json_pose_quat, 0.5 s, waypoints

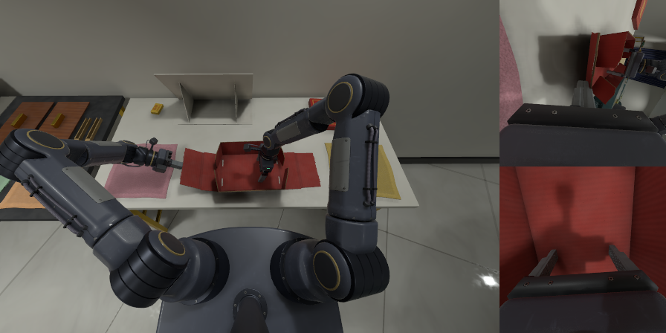R 464 -45 16, -1 20 -98, 100 4 0, 100. L 450 275 58, 3 -83 -56, 3 -56 83, 0. Base. Head 0 60. Camera 38 2 776, 50 0 -87, 0 -100 0
{"right": {"position": [0.464, -0.045, 0.016], "rotation": [0.072, -0.688, -0.719, -0.069], "gripper": 0.100}, "left": {"position": [0.450, 0.275, 0.058], "rotation": [0.469, 0.883, 0.019, 0.007], "gripper": 0.000}, "base": [0.000, 0.000, 0.000], "head": [0.000, 1.045]}

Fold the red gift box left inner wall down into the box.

{"right": {"position": [0.463, -0.044, 0.005], "rotation": [0.075, -0.689, -0.717, -0.072]}, "left": {"position": [0.453, 0.215, 0.100], "rotation": [0.468, 0.883, 0.019, 0.008], "gripper": 0.048}, "head": [0.000, 1.044]}
